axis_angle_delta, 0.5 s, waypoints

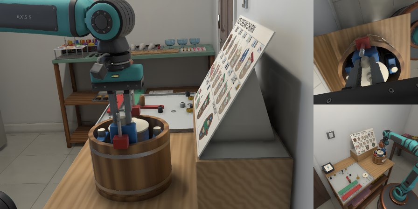R 566 25 1008, 0 1 -100, -96 -29 0, 19. Camera 930 -628 1284, -37 87 -32, 93 37 -7

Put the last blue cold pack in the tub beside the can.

position: 0.0 0.1 -6.0; rotation: -0.69 -0.01 -0.73 0.6; gripper: 0.0
